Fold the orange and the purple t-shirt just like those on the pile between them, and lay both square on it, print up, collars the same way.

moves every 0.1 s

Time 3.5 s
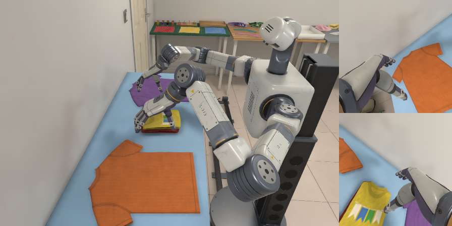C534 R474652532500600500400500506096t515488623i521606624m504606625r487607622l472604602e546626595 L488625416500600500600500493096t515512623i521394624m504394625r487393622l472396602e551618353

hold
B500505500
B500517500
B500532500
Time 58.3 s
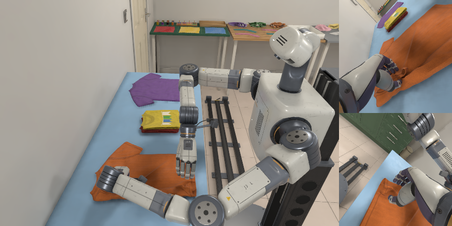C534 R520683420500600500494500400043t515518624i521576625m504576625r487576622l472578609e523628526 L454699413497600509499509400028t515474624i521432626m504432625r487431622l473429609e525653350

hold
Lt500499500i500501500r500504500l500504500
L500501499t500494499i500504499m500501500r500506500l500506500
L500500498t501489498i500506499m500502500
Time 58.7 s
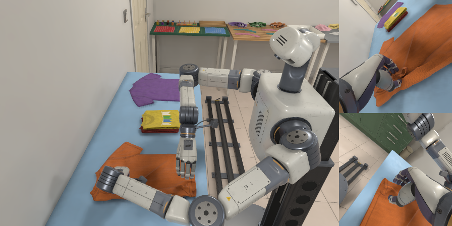C534 R520683420500600500494500400043t515518624i521576625m504576625r487576622l472578609e523628526 L454699413497600509499509400023t515471624i521435625m504432625r487436622l473434609e525653350

L500500498t501486496i500508498m500504499r500503500l500503500
L500500498t501489497r500502500l500502500
Lt500493498i500504499m500503499r500503500l500502500
L500500499i500503500m500502500l500502500
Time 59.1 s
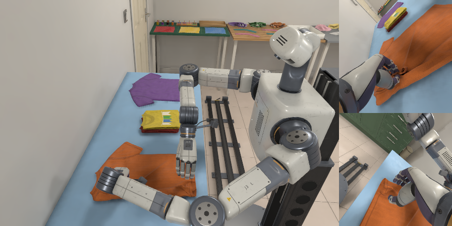C534 R520683420500600500494500400043t515518624i521576625m504576625r487576622l472578609e523628526 L454699412497600509499509400005t516459621i521441624m504436624r487439622l473437609e525653349

L500500499t500498500m500502500l500502500
L500500498t500498500i500503500m500502500r500502500l500502500
Lt500497499m500503499r500502500l500503500
Lt500496499i500503499m500503500r500503500
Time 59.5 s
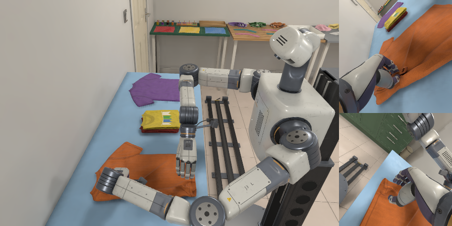C534 R520683420500600500494500400043t515518624i521576625m504576625r487576622l472578609e523628526 L454699412497600509499509400002t516458621i521443624m504439624r487441622l473440609e525653349

Li499504499l500502500
hold
Lt500496499m500502500r500501500l500502500
Lt501495499i500505499r500502500
hold
Lt501494498i500506498m500502499l500501500
Lr500502500l500502500
hold
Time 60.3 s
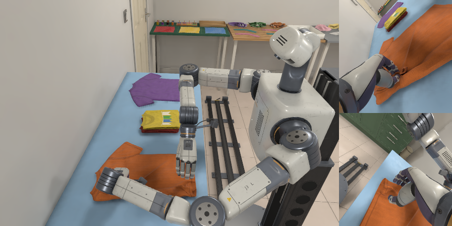C534 R520683420500600500494500400043t515518624i521576625m504576625r487576622l472578609e523628526 L454699412497600509499509400000t516458622i521443625m504442624r487446622l472444609e525653349

hold
hold
L500498500499500500500
L500495501498500500500
L500492502497500500500
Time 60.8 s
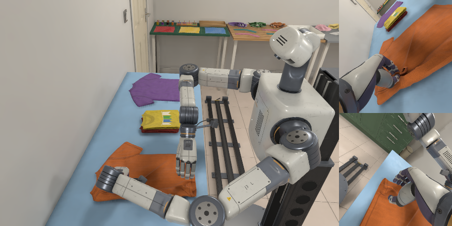C534 R520683420500600500494500400043t515518624i521576625m504576625r487576622l472578609e523628526 L454698412497600508499508400000t516458622i521443625m504442624r487446622l472444609e525652349

L500491502497500500500
L500490503496500501500
L500489505496500500500
L500489506495500500500
